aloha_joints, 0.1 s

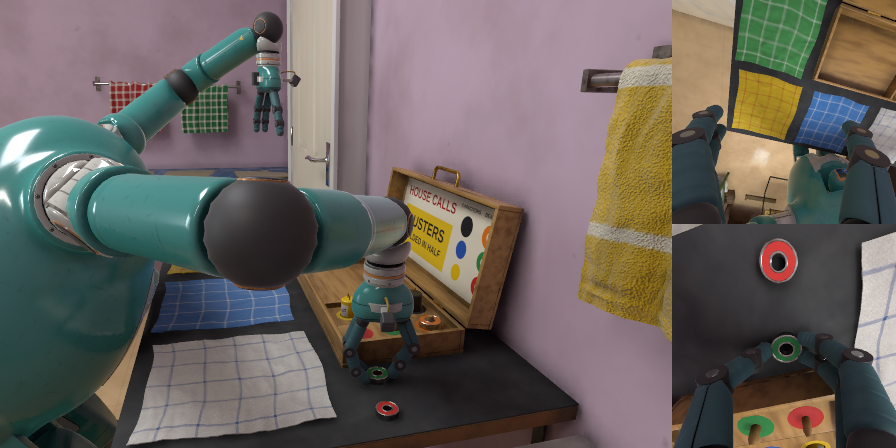R joints 68 96 -49 117 92 -79 -114, 430 -365 17, 0 1 -100, -91 41 0, 26, tips 0 -21 145, 12 22 146, -12 22 146. L joints 139 76 -72 91 -62 115 -37, 467 241 347, 0 0 -100, 0 -100 0, 126, tips 0 75 145, 12 -74 147, -12 -74 147. Torso joints 386. Base. Camera 79 -899 413, 44 86 -25, 89 -45 2
[2.423, 1.323, -1.262, 1.588, -1.088, 2.007, -0.641, 1.00, 0.000, 0.075, 0.145, 0.012, -0.074, 0.147, -0.012, -0.074, 0.147, 1.194, 1.670, -0.854, 2.048, 1.608, -1.372, -1.987, 0.21, 0.000, -0.021, 0.145, 0.012, 0.022, 0.146, -0.012, 0.022, 0.146, 0.386, 0.000, 0.000, 0.000]

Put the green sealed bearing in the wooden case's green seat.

[2.423, 1.324, -1.262, 1.589, -1.088, 2.007, -0.641, 1.00, 0.000, 0.075, 0.145, 0.012, -0.074, 0.147, -0.012, -0.074, 0.147, 1.245, 1.691, -0.870, 2.054, 1.641, -1.391, -1.989, 0.09, 0.000, -0.011, 0.142, 0.012, 0.014, 0.144, -0.012, 0.013, 0.144, 0.387, 0.000, 0.000, 0.001]
